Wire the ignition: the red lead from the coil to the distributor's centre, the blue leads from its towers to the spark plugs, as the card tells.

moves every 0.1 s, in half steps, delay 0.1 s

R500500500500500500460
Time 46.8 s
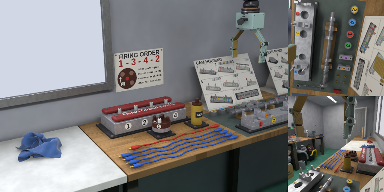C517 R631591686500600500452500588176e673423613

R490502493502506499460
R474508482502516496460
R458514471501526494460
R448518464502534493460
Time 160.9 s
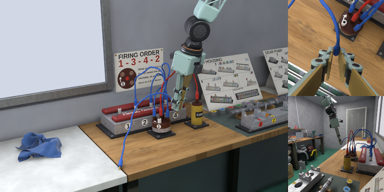C517 R532619598479596517564500577014e613439568

R472494503511514512500
R475496507513514510500
R474496509513512510500
R474498512512512513500
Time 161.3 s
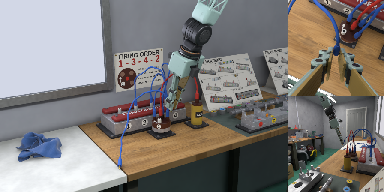C517 R526618599474593527572500570014e611440564

R475500517515512514500
R474504522515512514500
R476510531518512514500
R480518543519512515500
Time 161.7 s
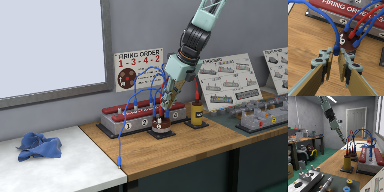C517 R521619602469587537577500564014e607443561

R479522549521512517500
R483532548519510515500
R490542540518506511500
R495542526513504508500
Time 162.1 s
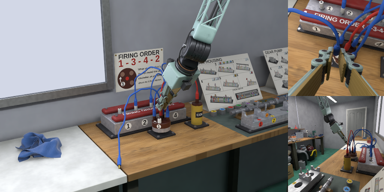C517 R517624611464579550582501557014e599451561

R500532513506502505500
R502518503
R501510502
hold
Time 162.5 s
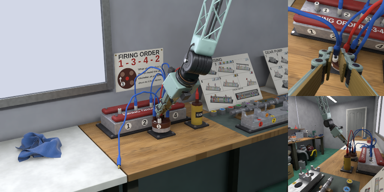C517 R516631615461574555583501556014e592459562

hold
R503506500501500502500
R504512502
R501516502504500502500
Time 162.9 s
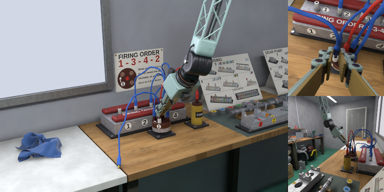C517 R516632615462574555583501556014e591459562

R501516502
R500518500500500500500
R500520500499500498500
R500526500495500496500
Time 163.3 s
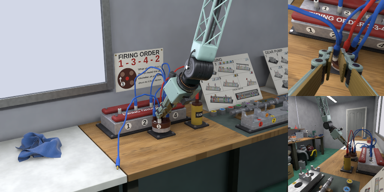C517 R516635615461572557583501556014e589462562

R502528499495500496500
R503534500494500495500
R503542500
R503536500
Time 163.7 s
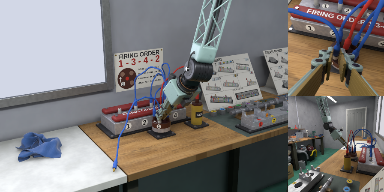C517 R516637615461573556583501556014e587464562

R503534500491500494500
hold
R501530502492500493500
R501514502498500497500
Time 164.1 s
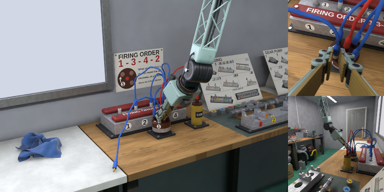C517 R516638615462573556583501556014e587464562

R503498500500500500500
R503494500501500502500
hold
hold
